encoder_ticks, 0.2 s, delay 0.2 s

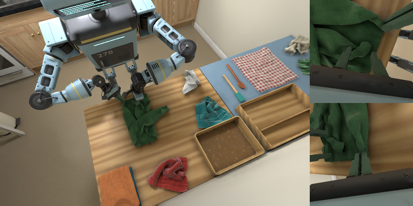R joints 89 41 -110 140 16 -67 121, 328 -61 824, 42 42 -80, -1 -88 -47, 4. L joints 106 26 -102 114 81 -65 1, 381 24 856, -6 -23 -97, -100 -2 6, 48. Torso joints 435. Base. Camera 888 6 1704, -45 13 -88, 37 93 -5
3057,2510,801,3639,2233,1286,3422,4,3258,2344,884,3347,2972,1303,2054,48,435,0,0,2048

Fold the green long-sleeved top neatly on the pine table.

3057,2510,801,3639,2233,1286,3423,6,3248,2318,864,3335,2951,1307,1901,48,435,0,0,2048
